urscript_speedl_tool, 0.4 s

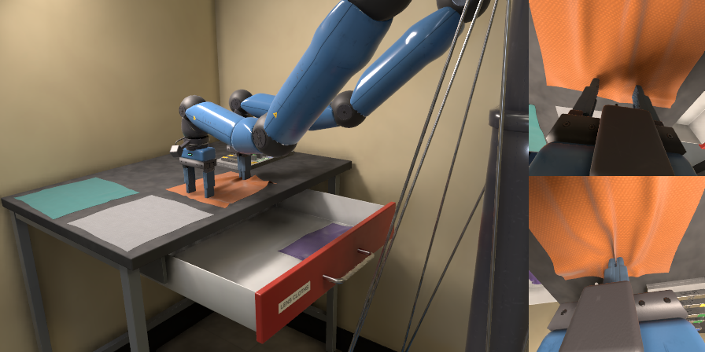R -71 396 1316, 0 100 0, -78 0 62, 2. L -189 393 1169, 0 100 0, 78 0 -62, 62. Base. Camera 1210, -1 29 96, 100 3 0

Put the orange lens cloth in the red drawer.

speedl(in_tool([0.000, 0.000, 0.000, 0.00, 0.00, 0.00]), a=5) # right
rq_move(255) # right
speedl(in_tool([0.000, 0.000, 0.013, 0.00, 0.00, 0.00]), a=5) # left
rq_move(87) # left
set_base([0.000, 0.000, 0.000])
